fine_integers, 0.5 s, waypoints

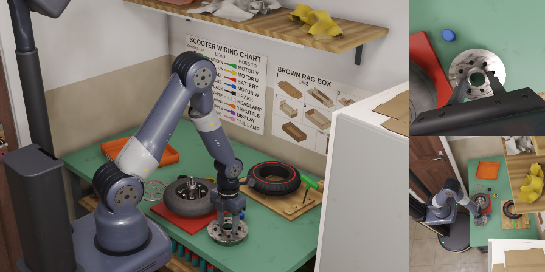R 403 -83 43, 1 0 -100, 5 -100 0, 49. Base. Camera -595 -1011 1060, 62 64 -45, 72 -70 -1
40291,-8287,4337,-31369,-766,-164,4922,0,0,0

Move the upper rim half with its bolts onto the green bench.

40247,-8274,4295,-31375,-765,-19,6352,19,-7,-2
